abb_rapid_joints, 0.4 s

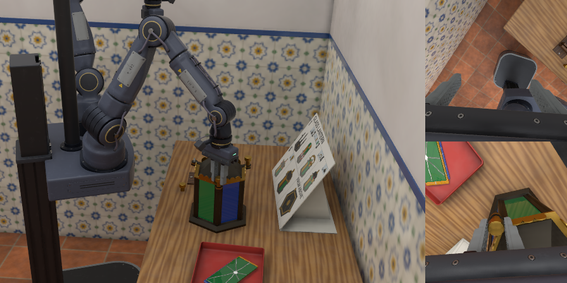R joints -25 33 -67 108 19 47 103, 387 -393 203, 0 0 -100, -51 86 0, 25. L joints -7 -5 -10 87 -21 96 7, 342 349 472, 0 0 -100, 22 -98 0, 110. Torso joints 577. Camera -126 -1804 1040, 30 86 -43, 95 -31 4
T_ROB_R: MoveAbsJ [-24.7,33.1,-66.8,107.6,19.2,46.7,102.7], vmax, fine, tool0;
T_ROB_R: g_MoveTo 24.7;
T_ROB_L: MoveAbsJ [-7.5,-5.0,-10.3,87.4,-21.0,96.1,7.2], vmax, fine, tool0;
T_ROB_L: g_MoveTo 110.0;
Set_torso [576.5];

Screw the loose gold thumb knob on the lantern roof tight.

T_ROB_R: MoveAbsJ [-25.5,34.2,-68.5,107.5,21.0,47.2,108.2], vmax, fine, tool0;
T_ROB_R: g_MoveTo 34.7;
